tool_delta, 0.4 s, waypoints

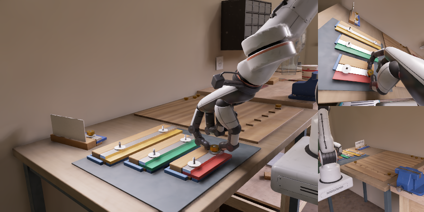R 135 281 647, 0 100 0, -45 0 89, 0, tips 11 50 155, 38 80 157, 9 63 99, -14 59 88, -30 57 79. Camera 317, -1 24 97, 100 4 0

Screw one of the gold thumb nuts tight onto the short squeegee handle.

R500500501t510503497i492496496m500500500r500500499l500500500
